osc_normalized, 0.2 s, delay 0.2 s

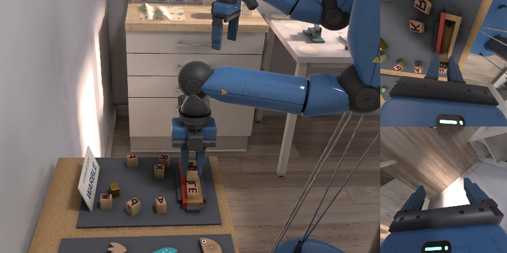R 515 -143 201, 0 0 -100, 0 100 0, 94. L 346 319 66, 0 0 -100, -81 -59 0, 23. Base. Camera -35 998 651, 43 -74 -52, -85 -52 4

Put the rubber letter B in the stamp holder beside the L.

[0.000, 0.000, 0.000, 0.000, 0.000, 0.000, -1.00, 0.001, 0.001, -0.058, 0.000, 0.000, 0.000, 1.00, 0.000, 0.000, 0.000]
